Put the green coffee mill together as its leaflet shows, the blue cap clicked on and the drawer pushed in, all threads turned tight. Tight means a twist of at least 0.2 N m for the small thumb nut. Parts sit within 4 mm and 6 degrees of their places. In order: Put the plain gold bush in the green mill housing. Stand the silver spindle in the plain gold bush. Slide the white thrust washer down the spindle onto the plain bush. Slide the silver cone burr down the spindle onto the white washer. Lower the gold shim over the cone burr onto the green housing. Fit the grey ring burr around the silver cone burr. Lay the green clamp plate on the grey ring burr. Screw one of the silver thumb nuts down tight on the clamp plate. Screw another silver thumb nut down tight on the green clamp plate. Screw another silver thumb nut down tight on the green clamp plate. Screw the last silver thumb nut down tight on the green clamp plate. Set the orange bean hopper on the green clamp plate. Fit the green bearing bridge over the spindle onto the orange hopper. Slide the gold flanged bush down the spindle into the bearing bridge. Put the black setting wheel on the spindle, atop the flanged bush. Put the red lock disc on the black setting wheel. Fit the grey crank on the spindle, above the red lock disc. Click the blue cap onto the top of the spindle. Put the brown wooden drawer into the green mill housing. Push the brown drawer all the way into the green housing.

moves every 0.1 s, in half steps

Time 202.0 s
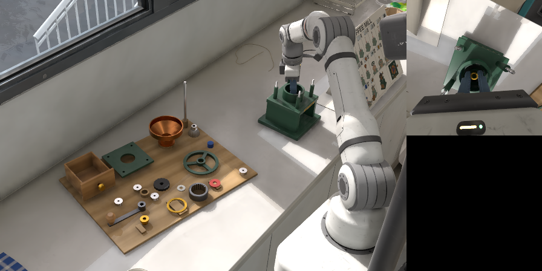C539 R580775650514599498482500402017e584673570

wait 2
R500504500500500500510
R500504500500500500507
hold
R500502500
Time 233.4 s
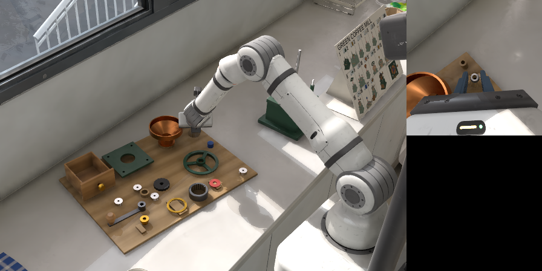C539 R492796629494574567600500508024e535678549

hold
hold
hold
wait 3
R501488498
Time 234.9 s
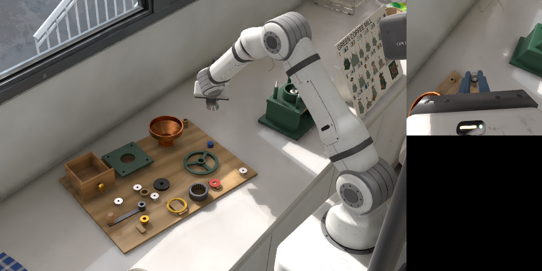C539 R510766631508574566599500488016e547658542

R581414509500528500500
R581414509500528500500
R583414510500528500500
R583414510501528498500
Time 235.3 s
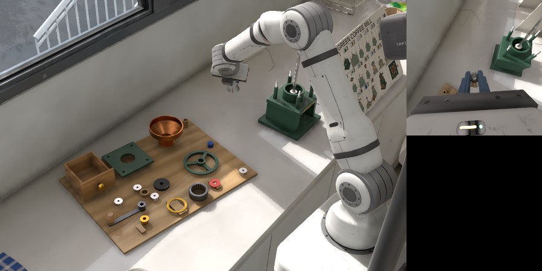C539 R527748633520574564595501469016e558648537

R581414509501528498500
R579414508500528500500
R581414509500528500500
R583416510501530498500
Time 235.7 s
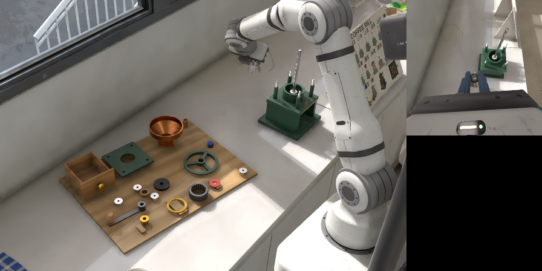C539 R544730635533574558587500451016e567641532

R585420511501532498500
R591434517500528500500
R596450524500520500500
R593476529500512500500
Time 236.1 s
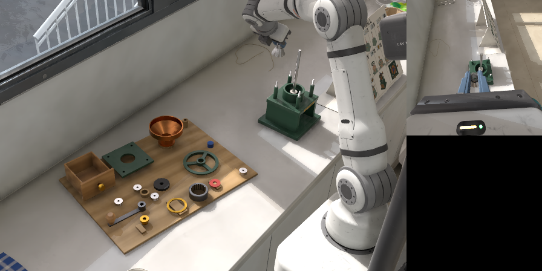C539 R563718639542575551577500436016e574638531

R580498529
R556508523501500498500
R534508516
R519504508
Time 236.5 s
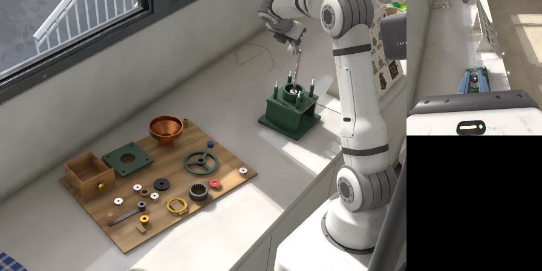C539 R574719644543574551577500436016e578638533

R510502503
hold
hold
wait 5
R501500503
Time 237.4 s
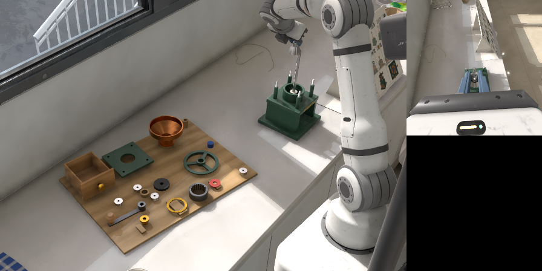C539 R575720644543574551577500436016e579639534

R503500506
R507500508
R509500509
R509500509
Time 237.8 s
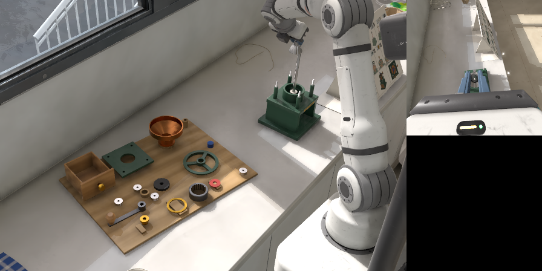C539 R576720646543574551577500436016e579639535

R507500508
R507500508
R507500508
R509500509
